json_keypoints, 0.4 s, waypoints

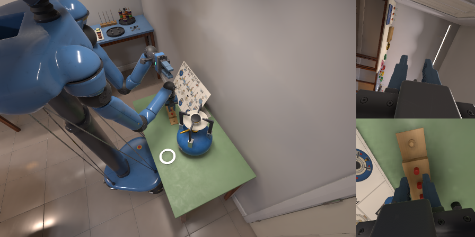R 436 34 94, 0 0 -100, -99 16 0, 25. L 406 -97 533, 13 -99 2, 12 4 99, 29. Base. Camera 196 -726 1046, 21 56 -80, 91 -40 -4
{"right": {"points": [435.7, 34.1, 213.8, 458.3, 30.1, 93.8, 413.5, 37.5, 93.7]}, "left": {"points": [390.7, 21.5, 530.0, 408.7, -96.5, 557.4, 402.8, -98.5, 508.4]}, "base": [0.0, 0.0, 0.000]}

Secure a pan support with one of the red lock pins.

{"right": {"points": [433.9, 35.4, 164.6, 456.6, 31.4, 44.7, 411.7, 38.7, 44.6]}, "left": {"points": [390.9, 21.6, 529.9, 408.9, -96.5, 557.4, 403.0, -98.4, 508.4]}}
